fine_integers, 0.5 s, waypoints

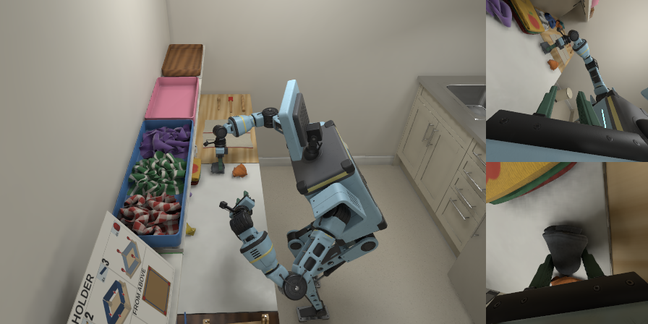R 551 -381 32, 0 35 -94, -2 -94 -35, 49. L 449 115 259, -7 -96 -26, -63 -16 76, 38. Base. Camera 518 1239 1348, -5 -78 -62, -100 5 2
55109,-38146,3232,-27803,326,46,4905,44905,11456,25874,17319,-6699,4208,3808,0,0,0

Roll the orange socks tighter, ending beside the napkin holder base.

55121,-38141,3701,-27855,242,13,7209,44913,11458,25873,17310,-6699,4214,3808,-10,14,1
